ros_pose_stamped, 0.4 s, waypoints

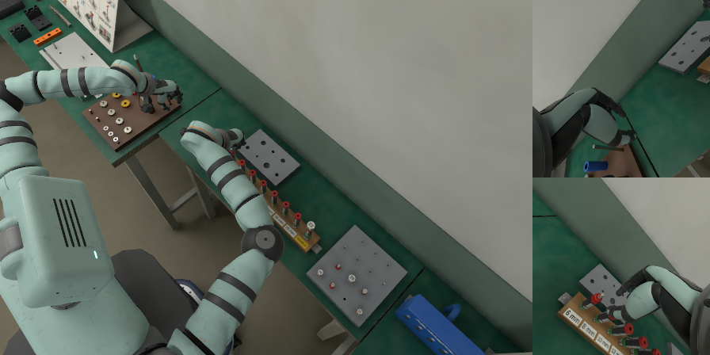R 551 133 942, 1 1 -100, 100 0 1, 12, tips 13 22 105, 13 57 106, 6 37 62. L 520 378 952, 0 0 -100, -100 1 0, 17, tips 13 -19 104, 13 -60 106, 5 -37 62. Base. Camera 245 -326 1836, 31 33 -89, 72 -69 0
right_pose: {position: {x: 0.5514, y: 0.1335, z: 0.9425}, orientation: {x: 0.707, y: 0.707, z: 0.007, w: 0.001}}
right_gripper: {position: 0.0122}
right_thumb: {thumb_x: 0.0126, thumb_y: 0.0220, thumb_z: 0.1048}
right_index: {index_x: 0.0130, index_y: 0.0569, index_z: 0.1056}
right_middle: {middle_x: 0.0055, middle_y: 0.0366, middle_z: 0.0620}
left_pose: {position: {x: 0.5202, y: 0.3785, z: 0.9520}, orientation: {x: 0.704, y: -0.710, z: 0.000, w: 0.001}}
left_gripper: {position: 0.0171}
left_thumb: {thumb_x: 0.0128, thumb_y: -0.0188, thumb_z: 0.1044}
left_index: {index_x: 0.0133, index_y: -0.0602, index_z: 0.1056}
left_middle: {middle_x: 0.0053, middle_y: -0.0367, middle_z: 0.0621}
base: {forward: 0.0000, left: 0.0000, turn_left: 0.000}

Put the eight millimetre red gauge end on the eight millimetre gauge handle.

right_pose: {position: {x: 0.5522, y: -0.0297, z: 0.9476}, orientation: {x: 0.708, y: 0.706, z: 0.005, w: -0.001}}
right_gripper: {position: 0.0123}
right_thumb: {thumb_x: 0.0126, thumb_y: 0.0223, thumb_z: 0.1048}
right_index: {index_x: 0.0130, index_y: 0.0570, index_z: 0.1056}
right_middle: {middle_x: 0.0055, middle_y: 0.0367, middle_z: 0.0621}
left_pose: {position: {x: 0.5204, y: 0.3775, z: 0.9521}, orientation: {x: 0.704, y: -0.710, z: -0.001, w: 0.002}}
left_gripper: {position: 0.0173}
left_thumb: {thumb_x: 0.0129, thumb_y: -0.0186, thumb_z: 0.1044}
left_index: {index_x: 0.0132, index_y: -0.0597, index_z: 0.1056}
left_middle: {middle_x: 0.0053, middle_y: -0.0368, middle_z: 0.0623}
base: {forward: -0.0001, left: 0.0002, turn_left: 0.000}
